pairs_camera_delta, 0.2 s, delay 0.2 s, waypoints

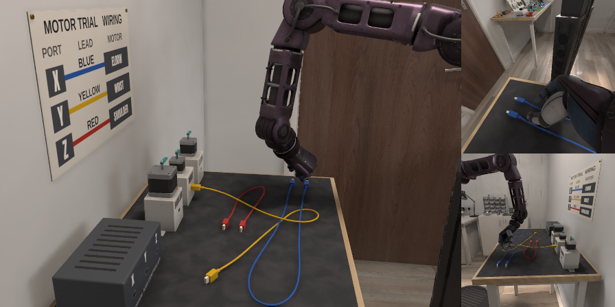R 178 45 1130, -8 48 87, 95 30 -8, 12, tips 13 22 105, 13 57 105, 5 36 62, -8 34 55, -18 32 50. Base. Camera 497, 1 -94 -34

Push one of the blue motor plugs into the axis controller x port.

position x=+27 y=+7 z=+20 rotation rx=-0.5 ry=+4.4 rz=-12.4 thumb thumb_x=+0 thumb_y=+1 thumb_z=-1 index index_x=+1 index_y=+0 index_z=+0 middle middle_x=+0 middle_y=+0 middle_z=+1 ring ring_x=+1 ring_y=+1 ring_z=-2 little little_x=+1 little_y=+0 little_z=-1 | base forward=+0 left=+0 turn_left=+0.0
